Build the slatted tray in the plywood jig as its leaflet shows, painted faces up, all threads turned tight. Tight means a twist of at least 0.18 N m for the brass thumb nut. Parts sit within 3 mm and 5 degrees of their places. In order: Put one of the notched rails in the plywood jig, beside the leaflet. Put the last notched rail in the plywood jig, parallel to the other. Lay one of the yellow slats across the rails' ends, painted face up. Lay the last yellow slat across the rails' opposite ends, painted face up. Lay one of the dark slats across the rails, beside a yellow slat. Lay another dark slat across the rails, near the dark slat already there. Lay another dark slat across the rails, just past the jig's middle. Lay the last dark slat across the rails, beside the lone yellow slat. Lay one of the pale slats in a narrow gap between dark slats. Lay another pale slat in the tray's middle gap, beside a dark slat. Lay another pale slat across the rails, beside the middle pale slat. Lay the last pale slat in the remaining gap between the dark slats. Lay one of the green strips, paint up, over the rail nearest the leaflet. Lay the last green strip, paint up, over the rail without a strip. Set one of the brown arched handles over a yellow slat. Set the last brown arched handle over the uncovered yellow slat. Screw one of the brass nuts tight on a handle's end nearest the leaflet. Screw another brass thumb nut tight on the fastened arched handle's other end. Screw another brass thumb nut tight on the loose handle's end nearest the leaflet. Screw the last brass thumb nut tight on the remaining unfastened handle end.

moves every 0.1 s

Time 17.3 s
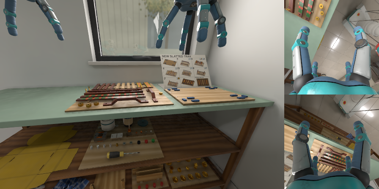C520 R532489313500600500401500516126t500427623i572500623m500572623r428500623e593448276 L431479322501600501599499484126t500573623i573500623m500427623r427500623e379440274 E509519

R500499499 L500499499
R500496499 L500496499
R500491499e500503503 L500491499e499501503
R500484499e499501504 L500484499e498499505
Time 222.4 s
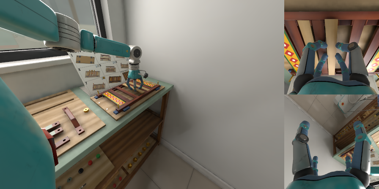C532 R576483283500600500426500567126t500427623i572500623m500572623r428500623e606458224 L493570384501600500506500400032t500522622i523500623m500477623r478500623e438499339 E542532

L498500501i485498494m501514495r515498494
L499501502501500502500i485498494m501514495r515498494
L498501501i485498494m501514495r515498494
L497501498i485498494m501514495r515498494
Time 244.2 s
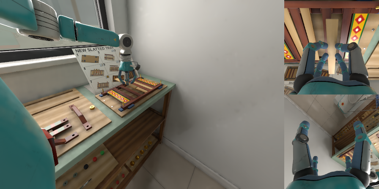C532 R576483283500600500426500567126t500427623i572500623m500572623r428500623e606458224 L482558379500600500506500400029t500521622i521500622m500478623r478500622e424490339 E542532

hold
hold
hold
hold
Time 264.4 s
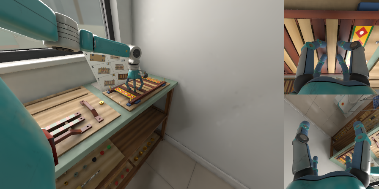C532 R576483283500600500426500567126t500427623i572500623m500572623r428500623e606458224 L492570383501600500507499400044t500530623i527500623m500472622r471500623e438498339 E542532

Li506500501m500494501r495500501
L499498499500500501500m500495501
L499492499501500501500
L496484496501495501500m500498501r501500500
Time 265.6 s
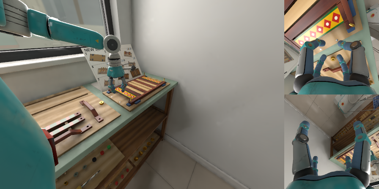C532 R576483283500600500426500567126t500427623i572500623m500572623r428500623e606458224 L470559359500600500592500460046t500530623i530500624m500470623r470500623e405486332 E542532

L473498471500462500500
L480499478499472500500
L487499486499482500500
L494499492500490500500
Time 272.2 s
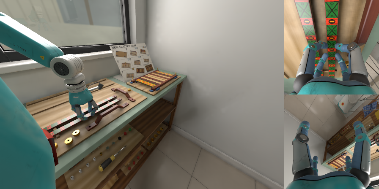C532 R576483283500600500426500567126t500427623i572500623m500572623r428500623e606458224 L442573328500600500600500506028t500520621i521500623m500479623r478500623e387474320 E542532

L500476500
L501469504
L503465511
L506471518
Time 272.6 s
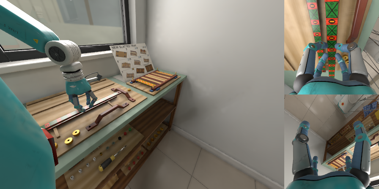C532 R576483283500600500426500567126t500427623i572500623m500572623r428500623e606458224 L443561330500600500600500506028t500520621i521500623m500479623r478500623e388462319 E542532

L508485523
L508496523
L505499516
L502499509
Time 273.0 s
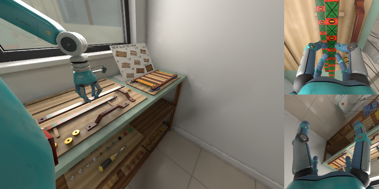C532 R576483283500600500426500567126t500427623i572500623m500572623r428500623e606458224 L446558338500600500600500506028t500520621i521500623m500479623r478500623e389463320 E542532

hold
L500498500501500500500
hold
hold
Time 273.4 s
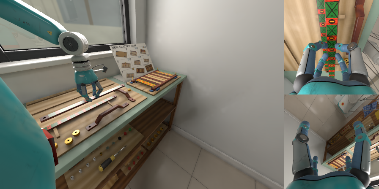C532 R576483283500600500426500567126t500427623i572500623m500572623r428500623e606458224 L446558339500600500600500506028t500520621i521500623m500479623r478500623e389464321 E542532

B502500500
B510500500
B521500500
B531500500
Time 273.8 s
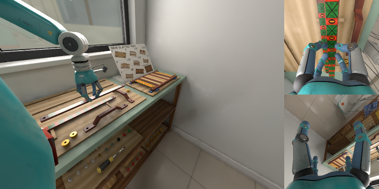C532 R576483283501600500426500567126t500427623i572500623m500572623r428500623e608458226 L447558340500600501600500506028t500520621i521500623m500479623r478500623e391464323 E542532

L502500502 B541500500
B550500500
B557500500
B562500500
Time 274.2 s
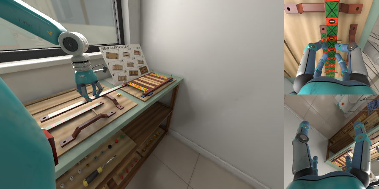C532 R576483283501600500426500567126t500427623i572500623m500572623r428500623e608458227 L446558340500600501600500506028t500520621i521500623m500479623r478500623e392464324 E542532

B566500500
B568500500
B568500501
B565500501
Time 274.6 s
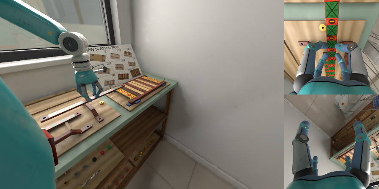C532 R576483283500600500426500567126t500427623i572500623m500572623r428500623e606458224 L446558339500600500600500506028t500520621i521500623m500479623r478500623e389464321 E542532

B561500501
B555500501
B547500501
B537500501
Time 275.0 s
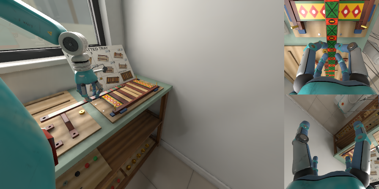C532 R576483283500600500426500567126t500427623i572500623m500572623r428500623e605458223 L446558339500600500600500506028t500520621i521500623m500479623r478500623e389464320 E542532

B527500501
B516500500
hold
hold
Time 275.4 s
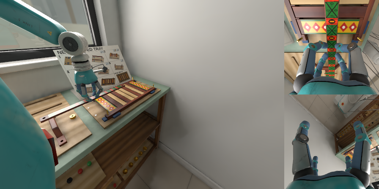C532 R576483283500600500426500567126t500427623i572500623m500572623r428500623e605458223 L446558339500600500600500506028t500520621i521500623m500479623r478500623e389464320 E542532

hold
hold
hold
hold
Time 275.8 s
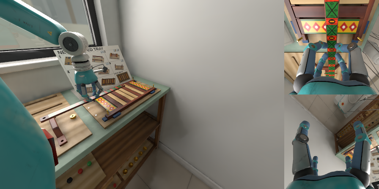C532 R576483283500600500426500567126t500427623i572500623m500572623r428500623e606458224 L446558339500600500600500506028t500520621i521500623m500479623r478500623e389464321 E542532

hold
L500499504
L501499511
L501499521
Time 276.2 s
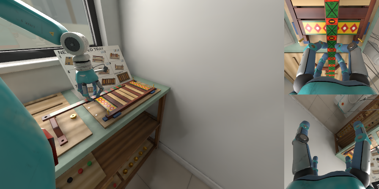C532 R576483283500600500426500567126t500427623i572500623m500572623r428500623e606458224 L447558342500600500600500506028t500520621i521500623m500479623r478500623e389465321 E542532

L501499531
L503499544
L503499553
L504499559
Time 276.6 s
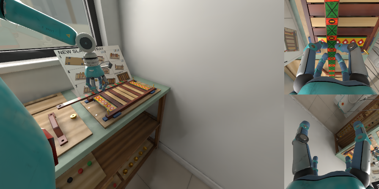C532 R576483283500600500426500567126t500427623i572500623m500572623r428500623e606458224 L448558360500600500600500506028t500520621i521500623m500479623r478500623e393473325 E542532

L504499562
L504500561
L503500557
L503501548
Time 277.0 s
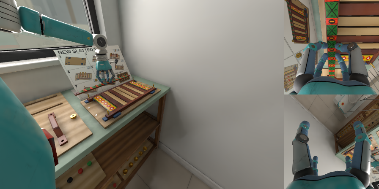C532 R576483283500600500426500567126t500427623i572500623m500572623r428500623e606458224 L450558385501600499600500506028t500520621i521500623m500479623r478500623e405485332 E542532

L502502537
L501504523
L499504511
L499502504
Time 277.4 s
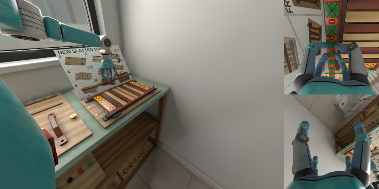C532 R576483283500600500426500567126t500427623i572500623m500572623r428500623e606458224 L451560396500600500600500506028t500520621i521500623m500479623r478500623e415490335 E542532

hold
hold
hold
hold
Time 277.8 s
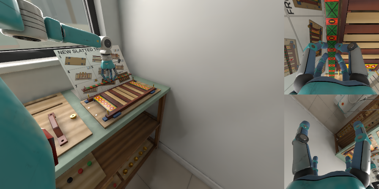C532 R576483283500600500426500567126t500427623i572500623m500572623r428500623e606458224 L451560397500600500600500506028t500520621i521500623m500479623r478500623e415490336 E542532

hold
L500498500
hold
hold
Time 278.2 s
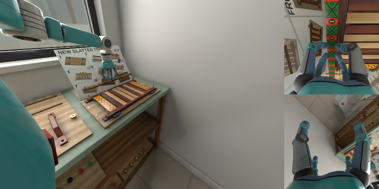C532 R576483283500600500426500567126t500427623i572500623m500572623r428500623e606458224 L451560397500600501600500506028t500520621i521500623m500479623r478500623e415490336 E542532

hold
L507500492
L515501484
L516503483
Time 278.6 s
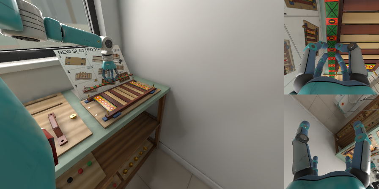C532 R576483283500600500426500567126t500427623i572500623m500572623r428500623e606458224 L454561394500600500600500506028t500520621i521500623m500479623r478500623e414490335 E542532

L512503488
L506502493
hold
hold
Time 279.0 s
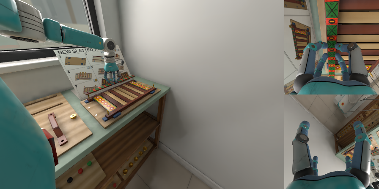C532 R576483283500600500426500567126t500427623i572500623m500572623r428500623e606458224 L457562391500600501600500506028t500520621i521500623m500479623r478500623e414491335 E542532

hold
L500499500
L500501500
L500503499
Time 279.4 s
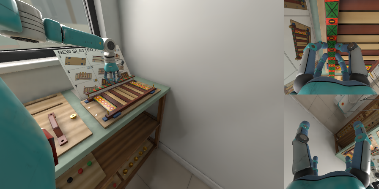C532 R576483283500600500426500567126t500427623i572500623m500572623r428500623e606458224 L458563391500600500600500506028t500520621i521500623m500479623r478500623e414491335 E542532

L499504499
L499504499
L499504499
L500504499
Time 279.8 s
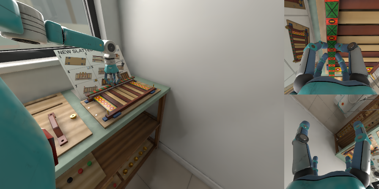C532 R576483283500600500426500567126t500427623i572500623m500572623r428500623e606458224 L457565391500600500600500506028t500520621i521500623m500479623r478500623e415492335 E542532

L500504499
L500504500
L499504500
L499503499
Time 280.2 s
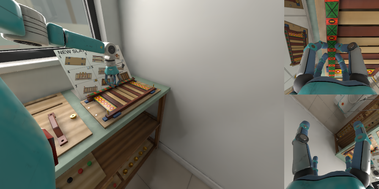C532 R576483283500600500426500567126t500427623i572500623m500572623r428500623e606458224 L458567391500600500600500506028t500520621i521500623m500479623r478500623e415494335 E542532

L499504499
L500504499
L500503499
L499502499
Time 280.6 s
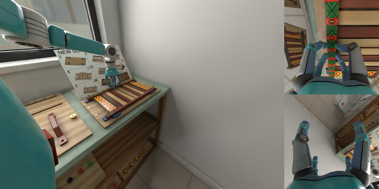C532 R576483283500600500426500567126t500427623i572500623m500572623r428500623e606458224 L458570391500600500600500506028t500520621i521500623m500479623r478500623e416495335 E542532

hold
hold
Lt500485492i473500484m500527484r528500484
Lt500494497i486500493m500514493r515500493
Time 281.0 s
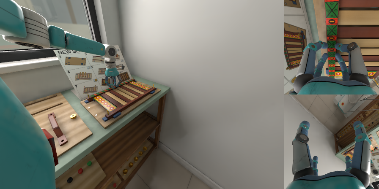C532 R576483283500600500426500567126t500427623i572500623m500572623r428500623e606458224 L457570391500600500600500506028t500520621i521500623m500479623r478500623e416495335 E542532

Lt500505501i502500499m500498499r499500499
Lt500510501i508500500m500492500r492500500
Lt500511502i510500501m500490501r491500500
L500500500t500509502i510500501m500490501r491500501
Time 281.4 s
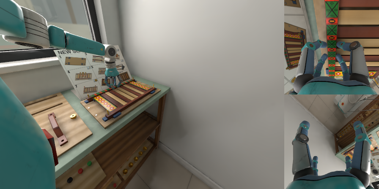C532 R576483283500600500426500567126t500427623i572500623m500572623r428500623e606458224 L457570391500600500600500506042t500528622i527500623m500473622r472500623e416495335 E542532

Lt500503501i504500501m500496501r497500501
Lt500499500
L500496499i499500500m500501500r501500500
L500491499
